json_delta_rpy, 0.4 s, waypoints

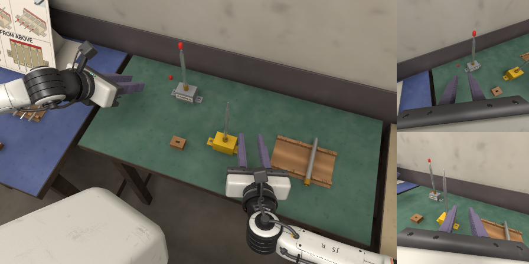R 534 -115 124, 89 26 -37, 26 -96 -6, 36. L 586 215 173, 67 -22 -71, -31 -95 0, 32. Camera 174 -123 797, 45 18 -87, 31 -95 -4

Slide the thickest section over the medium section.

{"right": {"position": {"x": 15.1, "y": -61.6, "z": -21.0}, "rotation": {"roll": -5.2, "pitch": 24.4, "yaw": -5.9}, "grip": 0.26}, "left": {"position": {"x": 0.0, "y": -0.1, "z": 0.1}}}
